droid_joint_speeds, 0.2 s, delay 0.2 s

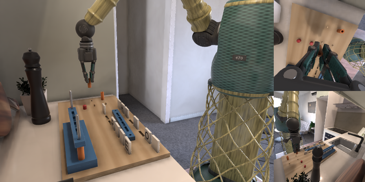R joints 137 7 -34 101 27 -41 68, 673 -563 165, 0 -1 -100, -88 47 0, 12. Torso joints 730. Base. Camera 1230 186 381, -74 -60 -30, -63 78 0

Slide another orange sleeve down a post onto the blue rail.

[0.05, -0.32, 0.09, -0.20, 0.05, -0.33, 0.32, 1.00, 0.000, 0.000, 0.000, 0.00]
